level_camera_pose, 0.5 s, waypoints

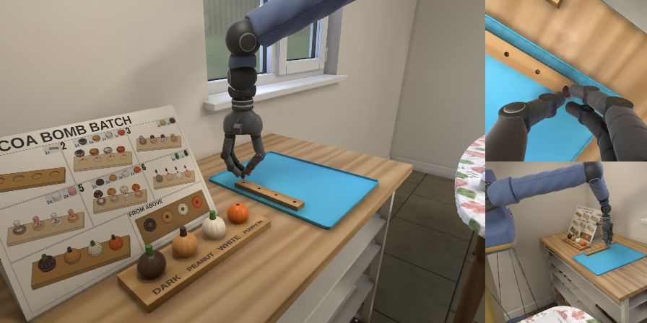R -2 353 825, 0 100 1, -97 0 25, 1, tips 0 -12 177, 15 13 179, -15 10 178. Base. Camera 415, -1 37 93, 100 1 0
R499588456500600501403500525001t500500500i500500500m500500500 B500500500

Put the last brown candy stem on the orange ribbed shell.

R498570439500600501403500525000t500503499i500496499
